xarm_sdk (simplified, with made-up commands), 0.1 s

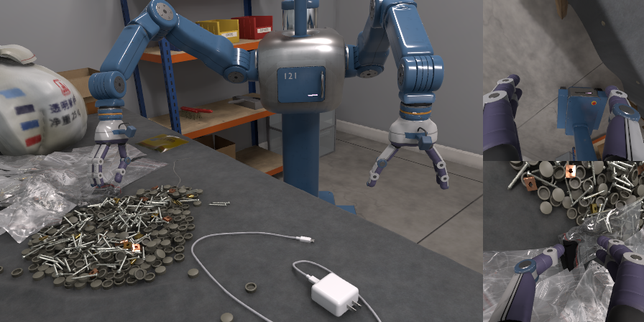R 613 -483 42, 30 3 -95, 90 -35 27, 49, tips 0 -7 147, 12 59 147, -12 59 147. L 659 225 54, 0 0 -100, 0 -100 0, 126, tips 0 75 145, 12 -74 147, -12 -74 147. Camera 1449 -13 450, -91 -15 -40, -13 99 -7
right.set_servo_cartesian([612.7, -483.4, 41.8, 164.3, -7.3, 70.5])
right.set_gripper_position(331)
right.move_thumb(0.0, -7.1, 146.7)
right.move_index(11.5, 58.8, 146.6)
right.move_middle(-11.5, 59.4, 146.7)
left.set_servo_cartesian([659.0, 225.4, 53.9, -179.9, 0.1, 0.1])
left.set_gripper_position(850)
left.move_thumb(0.0, 75.1, 145.4)
left.move_index(11.5, -74.1, 146.5)
left.move_middle(-11.5, -74.1, 146.5)

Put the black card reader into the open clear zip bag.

right.set_servo_cartesian([616.3, -484.4, 43.4, 164.6, -4.9, 73.1])
right.set_gripper_position(335)
right.move_thumb(0.0, -8.3, 146.7)
right.move_index(11.5, 58.5, 147.3)
right.move_middle(-11.5, 58.8, 146.6)
left.set_servo_cartesian([659.2, 225.4, 53.9, -179.9, 0.1, 0.1])
